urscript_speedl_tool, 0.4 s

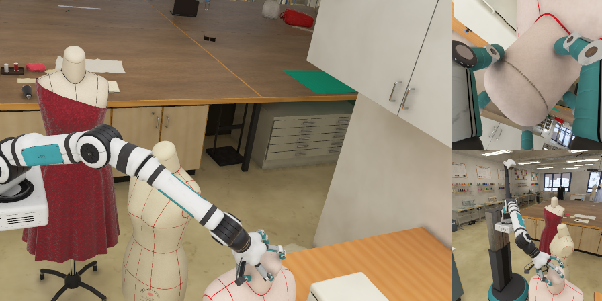R 258 930 1102, 56 72 41, -38 -21 90, 105, tips 0 -57 146, 62 -20 146, 37 53 147, -35 50 147, -59 -19 146. Camera 2149, 7 46 89, 99 -15 0

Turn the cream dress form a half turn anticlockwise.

speedl(in_tool([-0.028, 0.042, -0.098, 0.08, 0.00, 0.16]), a=5)
rq_move(46)
set_thumb([0.000, -0.038, 0.000])
set_index([0.030, -0.010, 0.000])
set_middle([0.020, 0.026, 0.000])
set_ring([-0.019, 0.026, 0.000])
set_little([-0.028, -0.009, 0.000])
